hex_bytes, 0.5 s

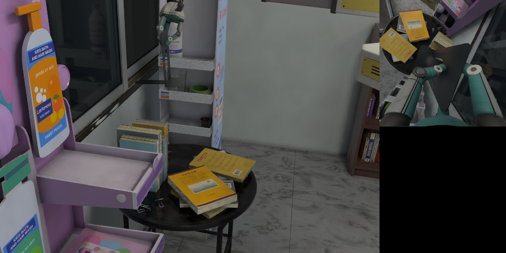R -81 386 1508, -19 86 -47, -97 -8 23, 10, tips 0 0 143, 15 12 147, -16 12 147. Camera 915, 1 44 90, 100 -1 0

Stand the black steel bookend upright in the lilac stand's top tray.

C877D1A987CA7FF815EF3800800800800800800800800800
